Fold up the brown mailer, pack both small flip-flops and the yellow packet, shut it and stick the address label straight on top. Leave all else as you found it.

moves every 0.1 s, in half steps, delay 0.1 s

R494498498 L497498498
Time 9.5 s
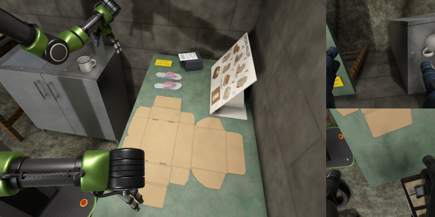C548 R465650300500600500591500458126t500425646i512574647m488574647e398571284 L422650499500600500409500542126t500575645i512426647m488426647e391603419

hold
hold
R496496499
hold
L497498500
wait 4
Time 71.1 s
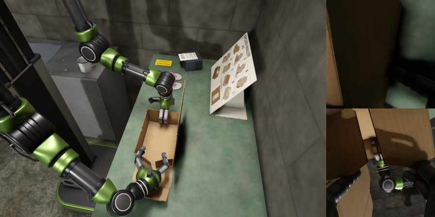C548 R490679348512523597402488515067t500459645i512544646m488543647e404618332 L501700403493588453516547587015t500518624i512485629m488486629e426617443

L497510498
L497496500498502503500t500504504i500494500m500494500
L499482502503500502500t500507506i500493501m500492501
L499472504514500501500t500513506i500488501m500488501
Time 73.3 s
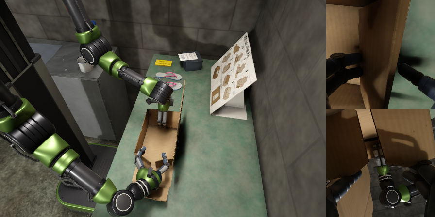C548 R490680348512523597402488516067t500460645i512545646m488543647e404618333 L501694404499600492518508598050t500534631i512467632m488467632e428616437

L497496490494500501500t500501502i500499501m500500501
R499514504500500500500t500497499i500497500m500499499 L496492482488500503500
Rt500501499i500494500m500496499 L495498479485500504500t500501501m500499501
R500514503t500504499i500492500m500494499 L496506485488500503500
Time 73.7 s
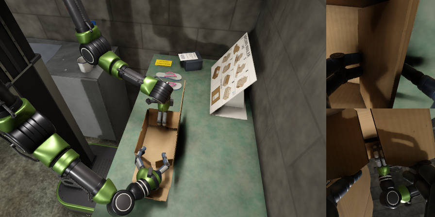C548 R490680348513523596402488516064t500462644i512544646m488541646e403618333 L500693402498599487518514597052t500535632i512466633m488467633e428617437

R500514503501498498500t500504499i500492500m500494499 L497512490
Rm500496499 L499512494
Rt500500499m500498499
Ri500497499m500499499 L500504497
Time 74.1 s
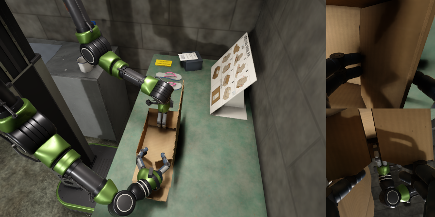C548 R491680348512523597402488515053t500467643i512539646m488536645e405618332 L500695400497599484518517597052t500535632i512465633m488466633e428617437

R495512504
Lm500499500
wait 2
L500506503t500495498i500504499m500503499
L500512507t500485495i500511497m500511497
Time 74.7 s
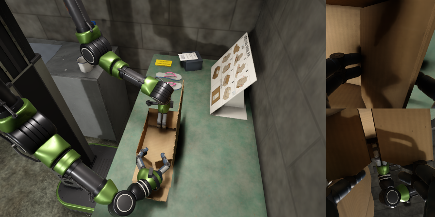C548 R491680348512523597402488515052t500467642i512538645m488535644e405618332 L500695400497599484518517597052t500535632i512466633m488466633e428616437

L500516510t500476489i500518494m500518494
L501514508t500477489i500518494m500518494
L501508506t500481490i500514494m500514494
Rt500499499i500498499m500500499 L502504501t500485493i500512496m500511496
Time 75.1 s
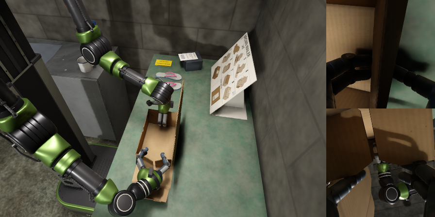C548 R491680348512523597402488515051t500468642i512537645m488535644e405618332 L501698403497599484517517597015t500517624i512484627m488484627e428616438

L500504500m500508497
L499506502503500500500t500486495i500510497m500510497
L500504503i500510497m500510497
Rt500497500m500500499 L500502503500500500500t500487495i500510496
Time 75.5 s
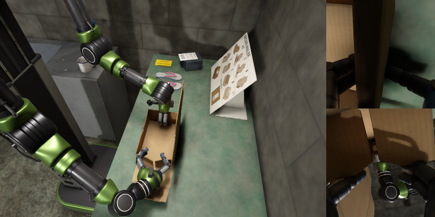C548 R491680348512523597402488515050t500468641i512537644m488535643e405618332 L501699404497599484517516597004t500511623i512490627m488490627e428616438

Rt500496500i500500499m500501499 L500498503490500500500t500487495i500511496m500510496
Rt500496500 L501496506478500503500t500487494i500511495m500511495
Rt500495500i500501499m500502499 L499492504469500505500t500486493i500512494m500512494
Rt500495500i500502500m500503500 L500492503468500506500i500514492m500514493
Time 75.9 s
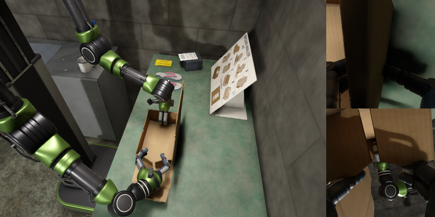C548 R491680347512523597402488515052t500467641i512537643m488536642e404618332 L501698404495597475517526595003t500509625i512489629m488489629e427617440

Rt500494500 L500492503475500504500t500487493i500515491m500515491
Rt500494501i500502500m500502500 L499492502483500503500
Rt500494501i500503500m500502500
Rt500494501 Lt500487493i500517489m500516489
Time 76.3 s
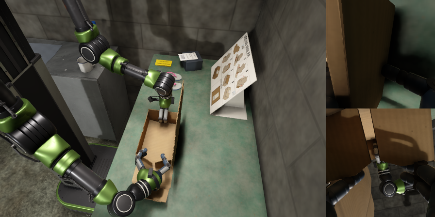C548 R491680347512523597402488515055t500466640i512537643m488539642e404618332 L501697404494593464517536592003t500509625i512488631m488488631e425618442

Rt500494501
hold
Rm500501500
hold
L500500500503500500500t500493497i500509494m500509494
L500502497515500496500t500501500i500501500m500501500
L499506494518500496500t500502500i500499500m500499500
